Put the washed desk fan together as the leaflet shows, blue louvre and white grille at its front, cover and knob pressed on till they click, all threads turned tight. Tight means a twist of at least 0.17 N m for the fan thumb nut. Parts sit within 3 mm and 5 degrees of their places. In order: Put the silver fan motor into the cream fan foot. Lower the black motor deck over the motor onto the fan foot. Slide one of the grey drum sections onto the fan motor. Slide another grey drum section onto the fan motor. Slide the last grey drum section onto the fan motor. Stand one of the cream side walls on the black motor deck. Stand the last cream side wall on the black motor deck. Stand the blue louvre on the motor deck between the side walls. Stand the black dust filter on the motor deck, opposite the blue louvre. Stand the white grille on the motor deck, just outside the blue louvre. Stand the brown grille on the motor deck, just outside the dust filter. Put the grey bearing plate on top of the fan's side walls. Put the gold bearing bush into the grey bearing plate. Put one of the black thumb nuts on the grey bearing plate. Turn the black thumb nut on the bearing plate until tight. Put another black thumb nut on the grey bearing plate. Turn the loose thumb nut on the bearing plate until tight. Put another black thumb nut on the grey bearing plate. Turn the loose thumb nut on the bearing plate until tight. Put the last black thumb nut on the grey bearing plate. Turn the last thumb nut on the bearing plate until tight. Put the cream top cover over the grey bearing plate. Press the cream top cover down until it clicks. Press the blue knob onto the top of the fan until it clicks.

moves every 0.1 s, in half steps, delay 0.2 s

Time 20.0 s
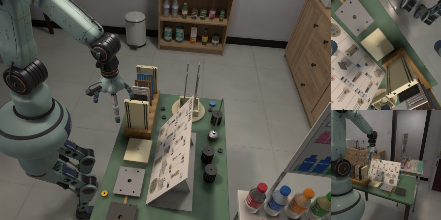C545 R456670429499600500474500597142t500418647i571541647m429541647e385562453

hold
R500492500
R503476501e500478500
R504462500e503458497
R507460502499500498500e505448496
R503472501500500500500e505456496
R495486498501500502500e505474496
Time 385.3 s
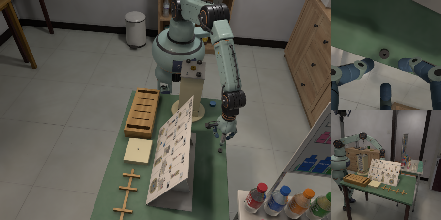C545 R572732439500600500526500597040t500472647i524514647m476514646e553615504

hold
R502542499
R505580498500498500500
R505564498
R502520499
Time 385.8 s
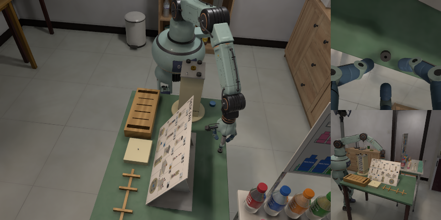C545 R573741438500600500526500597040t500472647i524514647m476514646e554622502

hold
hold
R501522502
R502542504
R501544502
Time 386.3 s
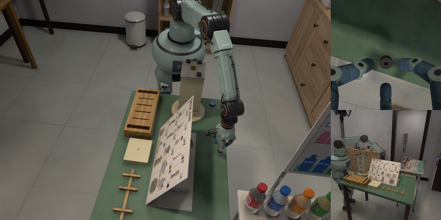C545 R573745438500600500525500597040t500472647i524514647m476514646e554625502

R500532500
R498518501
hold
R500500500
hold
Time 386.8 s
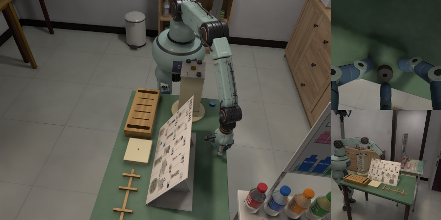C545 R573752439500600500525500597040t500472647i524514647m476514646e554631501

Rt500506500i495497500m505498500
Rt500512500i490494500m510495500
Ri490494500m510494500
Rt500503499i496497499m504497499
Rt500501500i497498500m500499500
Rt500503498i497498498m503498498
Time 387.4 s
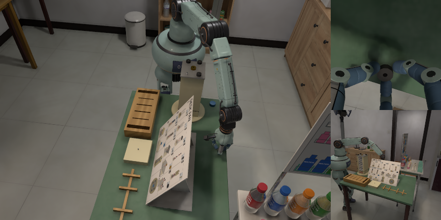C545 R573752439500600500525500597021t500482647i516509647m483510647e554631501

Rt500508498i492496497m508495497
Rt500508497i491495496m510494496
Ri493496497
hold
hold
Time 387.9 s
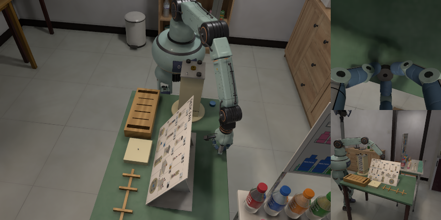C545 R573752439500600500525500597018t500483646i514508646m484509646e554631501

R500490500
R500476500
R501456502
R499438507
R495414518
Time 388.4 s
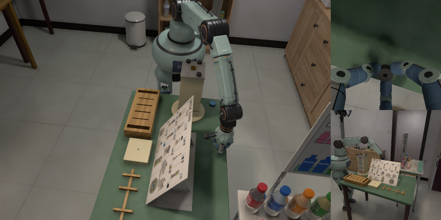C545 R573749439500600500525500597018t500483646i514508646m484509646e554629501

R492400532
R488392542
R484394548t500508497i491496496m511494495
R475396552t500509496i490495495m512493494
R467400554m512492493
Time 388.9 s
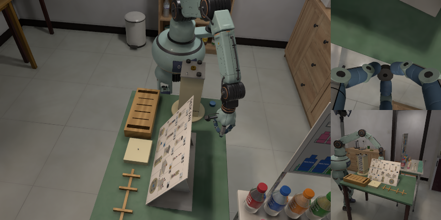C545 R571723446500600499525501597018t500483646i514508646m484509646e552605508

R455406557
R447412558
R443414560
R442418562
R439420566
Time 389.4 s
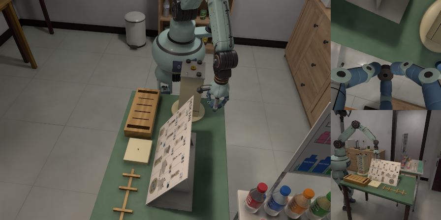C545 R558695463500600499525501597017t500484646i514508646m484509646e542575528

R438422567
R439424566
R438426569
R434432575
R434444575
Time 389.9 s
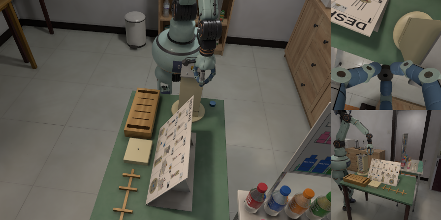C545 R543676479500600499525501597017t500484646i514508646m484509646e535562547

R445476563i489496495
R460508548
R478522525
R492522508t500506498i493498497m508495496
R498514501
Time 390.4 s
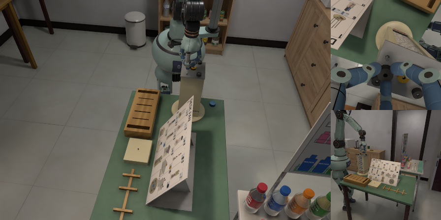C545 R529669496500600499525500597017t500484646i513508646m484509646e529554566

R500506500m509495495
Rt500506497i494497497
hold
hold
R499504498
